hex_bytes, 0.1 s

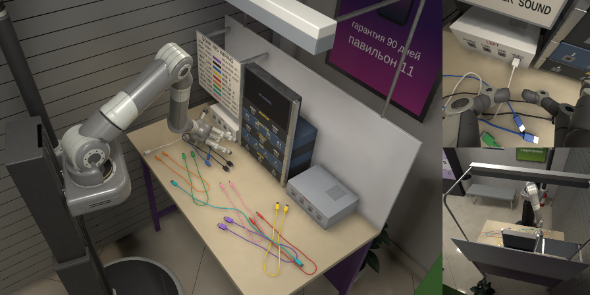R -40 1250 1400, 52 72 45, 73 -10 -68, 20, tips 0 -23 157, 30 124 157, 0 21 160, -30 124 157. Camera 1338, 0 69 73, 100 0 0

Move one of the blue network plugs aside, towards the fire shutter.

7C580E7DE868756770DD6800800800800800800800800800800800800
